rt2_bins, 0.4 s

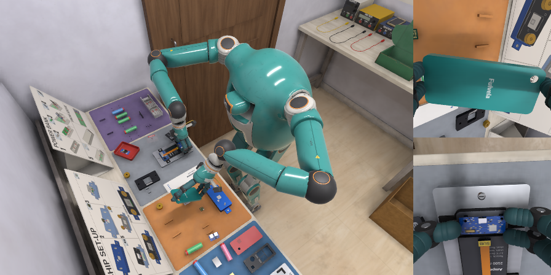R 397 -76 18, 1 2 -100, -5 100 1, 39, tips 0 -28 129, 12 28 130, -12 28 130. L 516 217 129, 61 -4 -79, 79 8 61, 120, tips 0 70 145, 12 -66 147, -12 -68 147. Base. Camera 691 628 1008, -33 -54 -78, -85 53 0

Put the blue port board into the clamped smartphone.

0 128 128 125 128 128 128 206 128 128 128 128 128 128 128 128 128 128 128 128 128 128 128 44 128 128 128 128 128 128 128 128 128 128 128 128
